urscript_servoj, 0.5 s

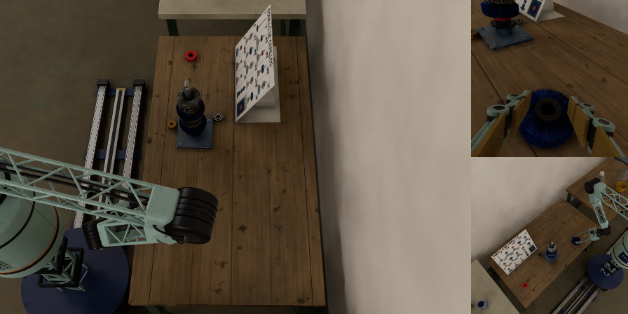R joints 101 93 139 -41 -88 -41, 163 -483 52, 56 -55 -62, -70 -72 0, 68. Torso joints 341. Base. Camera -522 -760 1712, 47 1 -88, 1 -100 -1
servoj([1.7577, 1.6295, 2.4202, -0.7124, -1.5317, -0.7171])
rq_move(157)
set_torso([0.341])
set_base([0.000, 0.000, 0.0000])

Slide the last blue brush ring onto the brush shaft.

servoj([1.7540, 1.6251, 2.4223, -0.7062, -1.5256, -0.7126])
rq_move(203)
